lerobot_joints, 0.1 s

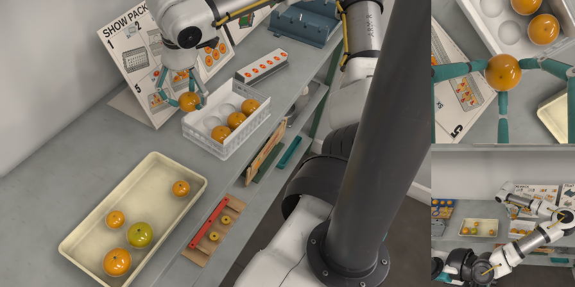R joints 133 57 -122 127 100 -87 -52, 503 -298 961, 3 -17 -99, -43 89 -17, 51, tips 0 -32 198, 27 16 199, -28 16 199. Torso joints 285. Base. Camera 15 230 1628, 39 -52 -76, -79 -61 1
{"j1.pos": 133.1, "j2.pos": 57.3, "j3.pos": -122.5, "j4.pos": 126.8, "j5.pos": 99.7, "j6.pos": -87.0, "j7.pos": -52.4, "grip.pos": 29, "thumb_x.pos": 0.0, "thumb_y.pos": -32.0, "thumb_z.pos": 198.3, "index_x.pos": 27.1, "index_y.pos": 15.7, "index_z.pos": 198.6, "middle_x.pos": -27.6, "middle_y.pos": 15.8, "middle_z.pos": 198.9, "t1.pos": 285.0, "forward.pos": 0.0, "left.pos": 0.0, "turn_left.pos": 0.0}

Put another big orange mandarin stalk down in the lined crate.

{"j1.pos": 137.3, "j2.pos": 69.6, "j3.pos": -124.8, "j4.pos": 129.0, "j5.pos": 96.0, "j6.pos": -92.7, "j7.pos": -64.1, "grip.pos": 20, "thumb_x.pos": 0.0, "thumb_y.pos": -20.8, "thumb_z.pos": 196.2, "index_x.pos": 12.6, "index_y.pos": 6.6, "index_z.pos": 194.3, "middle_x.pos": -11.9, "middle_y.pos": 5.9, "middle_z.pos": 194.8, "t1.pos": 285.8, "forward.pos": 0.0, "left.pos": -0.1, "turn_left.pos": 0.0}
